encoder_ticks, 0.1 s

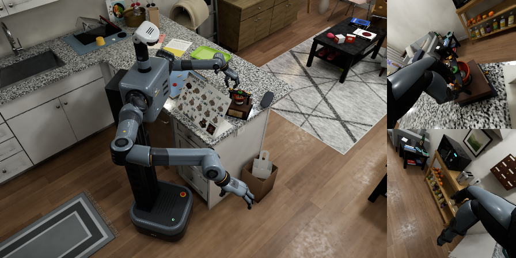R joints 52 93 -52 98 86 -51 20, 627 -447 399, 0 0 -100, 100 7 0, 96, tips 16 -13 122, 29 106 123, 6 107 124, -18 107 121. L joints -27 43 24 114 51 -62 -2, 402 538 202, -1 0 -100, -100 -9 1, 26, tips 17 -25 123, 25 -68 124, 6 -68 124, -13 -40 66. Torso joints 926. Base. Camera 686 -1133 1494, -23 66 -71, 95 30 -2
2641,3101,1452,3161,3025,1469,2272,96,16,-13,122,29,106,123,6,107,124,-18,107,121,1744,2542,2319,3350,2631,1343,2030,26,17,-25,123,25,-68,124,6,-68,124,-13,-40,66,926,0,0,2048

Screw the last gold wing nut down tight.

2643,3099,1452,3158,3026,1467,2270,96,17,-12,122,29,107,123,6,107,124,-18,107,121,1780,2453,2271,3391,2345,1276,2339,30,17,-24,123,25,-70,125,6,-69,124,-13,-40,66,925,0,0,2048
